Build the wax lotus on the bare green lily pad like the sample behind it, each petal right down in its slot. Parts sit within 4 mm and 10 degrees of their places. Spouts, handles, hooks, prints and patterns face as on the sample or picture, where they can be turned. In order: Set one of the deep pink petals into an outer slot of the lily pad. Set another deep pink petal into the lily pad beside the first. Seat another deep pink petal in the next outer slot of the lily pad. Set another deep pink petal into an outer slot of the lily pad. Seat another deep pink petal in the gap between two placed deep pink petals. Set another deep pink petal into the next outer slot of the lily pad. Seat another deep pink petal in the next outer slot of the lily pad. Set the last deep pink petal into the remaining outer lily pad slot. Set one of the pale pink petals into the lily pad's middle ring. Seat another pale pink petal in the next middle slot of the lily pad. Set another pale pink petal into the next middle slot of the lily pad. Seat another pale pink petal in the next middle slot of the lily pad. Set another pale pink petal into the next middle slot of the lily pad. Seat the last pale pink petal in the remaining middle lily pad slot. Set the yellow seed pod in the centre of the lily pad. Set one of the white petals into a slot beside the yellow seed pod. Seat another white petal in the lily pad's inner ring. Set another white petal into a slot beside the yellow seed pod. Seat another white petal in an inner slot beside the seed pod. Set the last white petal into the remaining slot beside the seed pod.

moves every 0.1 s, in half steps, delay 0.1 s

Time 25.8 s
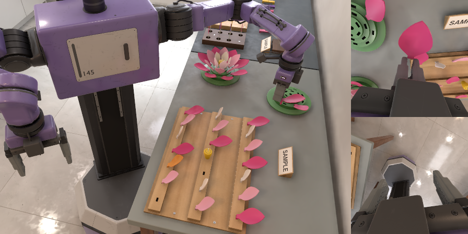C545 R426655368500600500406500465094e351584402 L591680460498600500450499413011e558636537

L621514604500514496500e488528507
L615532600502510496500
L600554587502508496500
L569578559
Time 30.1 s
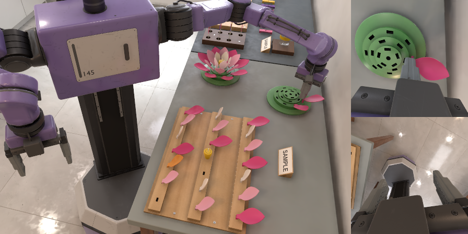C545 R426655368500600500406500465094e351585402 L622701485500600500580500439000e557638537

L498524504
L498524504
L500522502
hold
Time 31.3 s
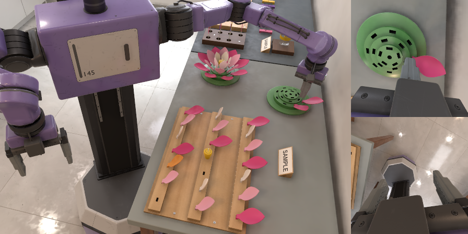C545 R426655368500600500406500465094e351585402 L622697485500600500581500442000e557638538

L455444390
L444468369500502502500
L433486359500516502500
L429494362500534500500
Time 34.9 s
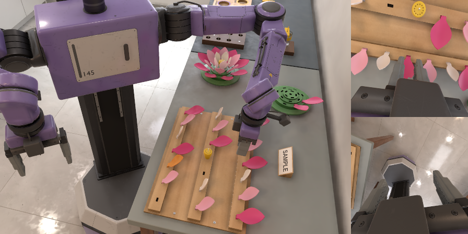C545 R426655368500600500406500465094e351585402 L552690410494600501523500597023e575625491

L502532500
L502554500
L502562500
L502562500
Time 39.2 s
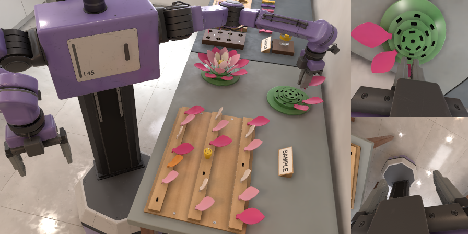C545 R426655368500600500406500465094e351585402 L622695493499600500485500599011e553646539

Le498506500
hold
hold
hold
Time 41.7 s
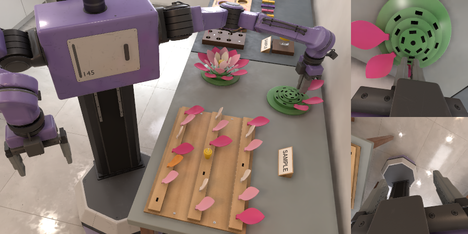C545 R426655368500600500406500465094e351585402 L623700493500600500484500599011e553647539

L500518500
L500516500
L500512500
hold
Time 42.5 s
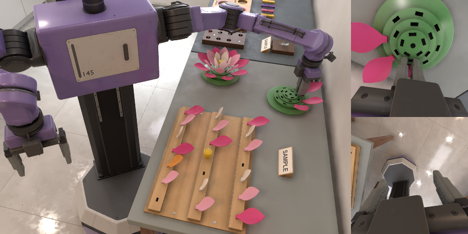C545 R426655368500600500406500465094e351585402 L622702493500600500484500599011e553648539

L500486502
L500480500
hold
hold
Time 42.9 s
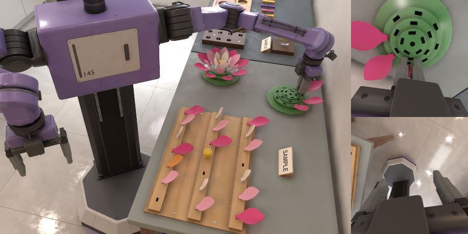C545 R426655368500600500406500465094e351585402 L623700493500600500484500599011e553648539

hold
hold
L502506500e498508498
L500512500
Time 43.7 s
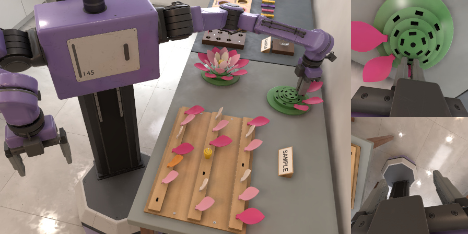C545 R426655368500600500406500465094e351585402 L623702493500600500484500599011e553648539

hold
hold
hold
L502502500
L502494500
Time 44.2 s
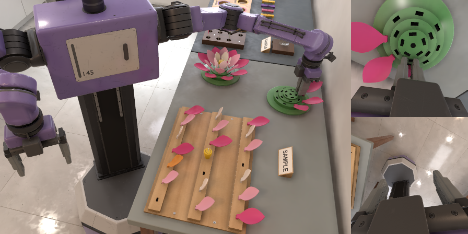C545 R425655368500600500406500465094e351585402 L623702493500600500484500599011e553649539

L502486500
L500480500
hold
hold
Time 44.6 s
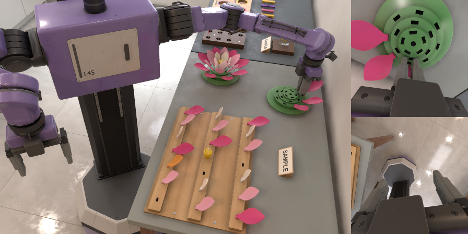C545 R426655368500600500406500465094e351585402 L623701493500600500484500599011e553648539

L500498500
hold
hold
L496506500
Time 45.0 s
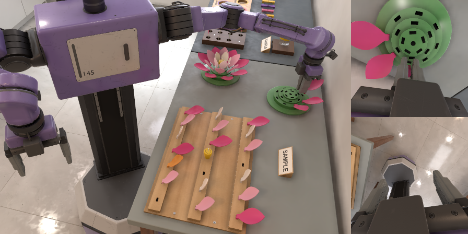C545 R426655368500600500406500465094e351585402 L623700493500600500484500599011e553648539

L492512500
L494516500
L498516500
L500514500
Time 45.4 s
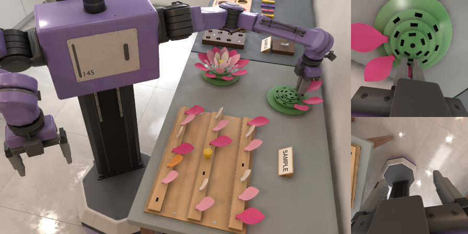C545 R426655368500600500406500465094e351585402 L622702493500600500484500599011e552648539

L500512502
hold
hold
hold
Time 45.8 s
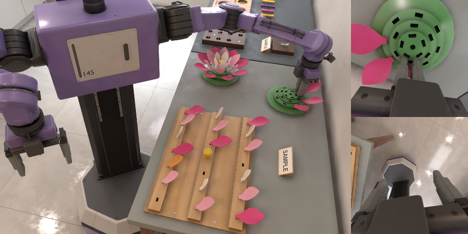C545 R426655368500600500406500465094e351585402 L622703493500600500484500599011e552648539

L500504500
hold
L500504500500500500510
L500504500500500500506
hold
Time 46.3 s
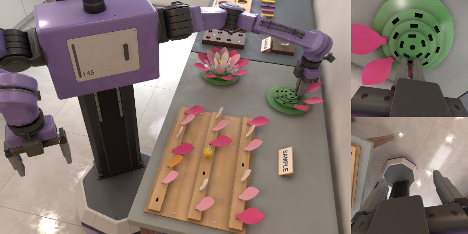C545 R426655368500600500406500465094e351585402 L622703493500600500484500599012e552648539

hold
hold
L502494500
L504482500500496500500
L506478500500476500500e500498500
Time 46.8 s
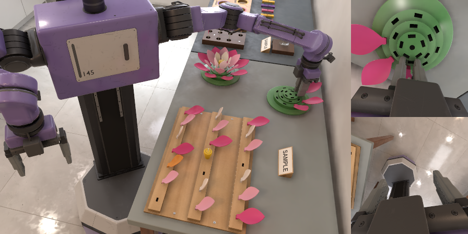C545 R426655368500600500406500465094e351585402 L622703493500600500484500599017e552648539

L502480500500448500500
L502488500500416500500
L502494500500390500500
L504498500500374500500e506476502
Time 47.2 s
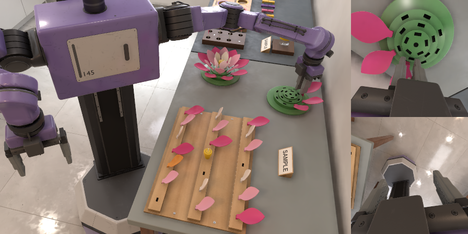C545 R426655368500600500406500465094e351585402 L622700493500600500460500591017e553647540

L506498500500368500483
L506500500500366500500
L508502502500370500500e508478498
L506504502500394500500e508486496
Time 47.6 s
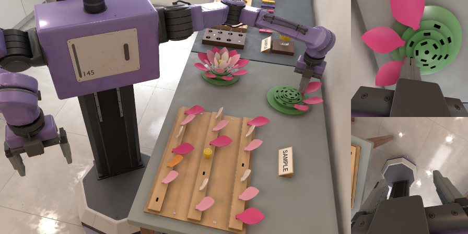C545 R426655368500600500406500465094e351585402 L623700493500600500407500537000e554642540

L506506502500426500500
L502512500500460500500
L500520502
L498524502
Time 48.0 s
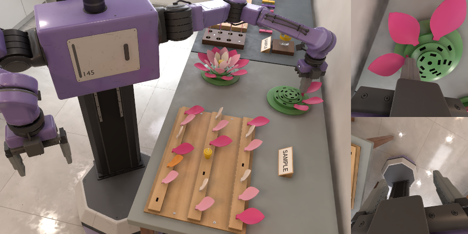C545 R426655368500600500406500465094e351585402 L625701493500600500401500486000e555640540

L498526502
L498524502
L498520502
hold
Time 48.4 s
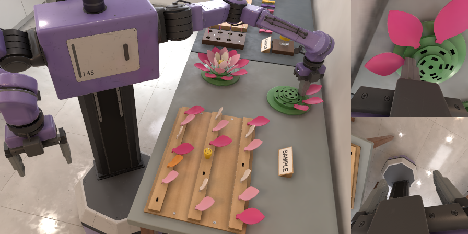C545 R426655368500600500406500465094e351585402 L624704493500600500401500484000e555640540

hold
L500512502
hold
hold
L500498502
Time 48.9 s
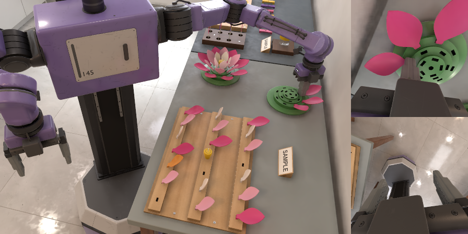C545 R425655368500600500406500465094e351585402 L624705493501600500401501484000e555641540

L500478502
L498444500
L494412494e498490504
L476404465500496500500
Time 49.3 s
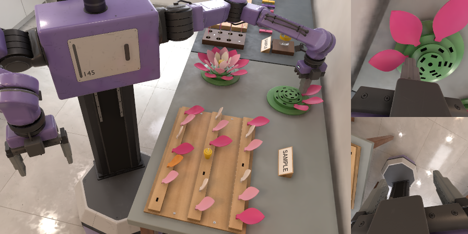C545 R426655368500600500406500465094e351585402 L624699493500600500401500484000e554640540

L455416430500490500523
L435444395502482502500
L422468374502476502500
L412488364502468502500
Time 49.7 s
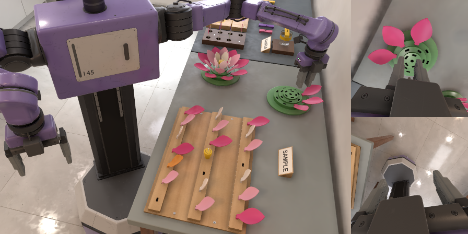C545 R426655368500600500406500465094e351584402 L616686481500600500403501477023e555636540

L409496359502462502500
L409500359502456502500
L411500360502456502500
L411500360502456502500
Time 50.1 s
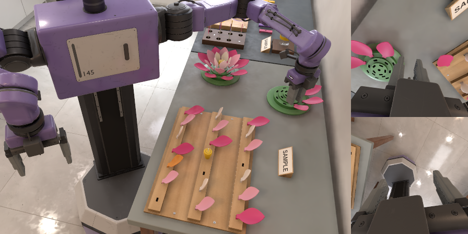C545 R426655368500600500406500465094e351584402 L601685457500600502410501455023e562632532

L411500360500456502500
L409500359500456502500
L411500360500456502500
L411500360500456504500
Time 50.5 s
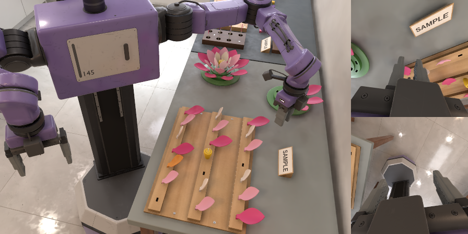C545 R426655368500600500406500465094e351584402 L585685433499600503425501434023e570629516

L411500360500456504500
L411500360500456502500
L411500360500456502500
L411500360500456502500
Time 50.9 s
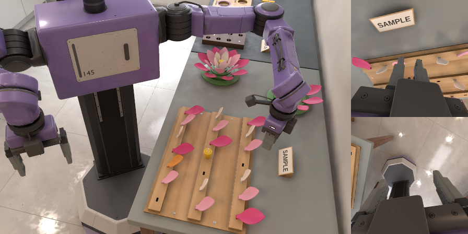C545 R426655368500600500406500465094e351584402 L570685409496600503445501416023e575627494

L411500360500458502500e477492357
L413498360500462502500e465496360
L413502362498466502500
L420510370498476502500
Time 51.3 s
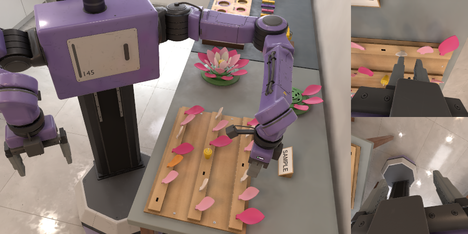C545 R426655368500600500406500465094e351584402 L554685384494600503467501406023e572625469

L431520387498484500500
L452526420
L472528453e470520455
L491522480e489518485
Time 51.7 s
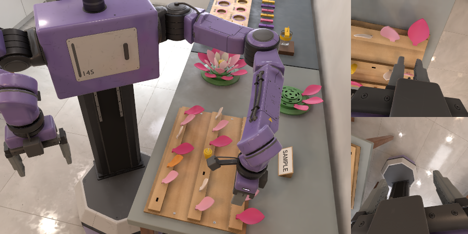C545 R426655368500600500406500465094e351584402 L542688366493600503476501403023e561625448

hold
hold
hold
hold
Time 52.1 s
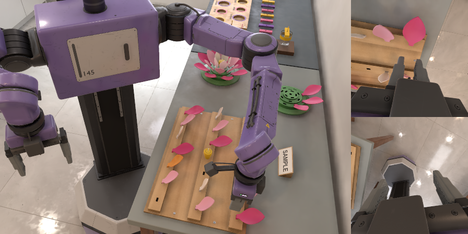C545 R426655368500600500406500465094e351584402 L542691365494600502476500403023e560627446

L500514500
L500532500
L500552502
L502562500
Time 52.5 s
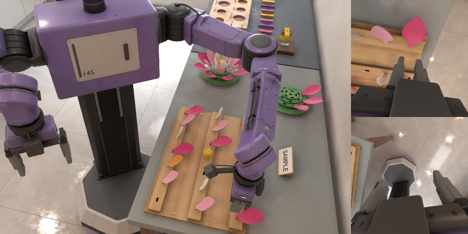C545 R426655368500600500406500465094e351584402 L542694365494600502476500403023e560628446

L502562500
L500556500
L500540500e498522502
L500526502
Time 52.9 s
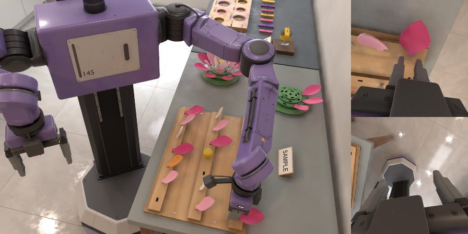C545 R426655368500600500406500465094e351584402 L542704365494600502476501403023e559632445

hold
L500504500
hold
L500500500500500500484
hold
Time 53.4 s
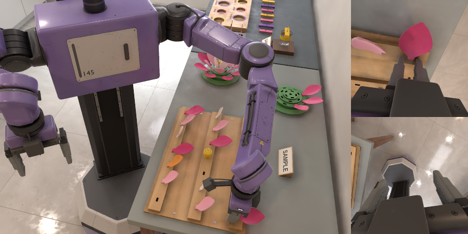C545 R426655368500600500406500465094e351584402 L542707365494600502476500403023e559634445

hold
L502500500
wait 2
L502488500500500500504
L502474500
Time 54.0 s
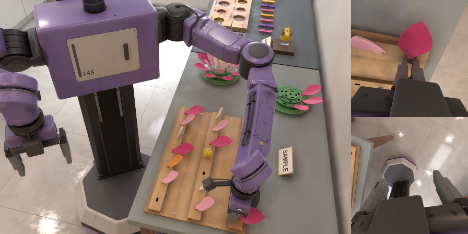C545 R426655368500600500406500465094e351584402 L542707365493600502476500403011e559634445

L502448500
L500426500e506470504
L500404502e506462506
L504396508500498500500e509456512
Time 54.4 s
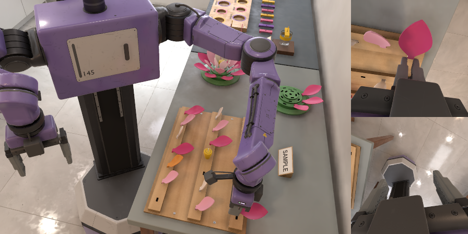C545 R426655368500600500406500465094e351584402 L542697365493600502476500403011e560630446

L522406533500494500500e526458541
L543428566500488500500e543466570
L569456601500476500500e557480603
L584478624502462500500e558490625
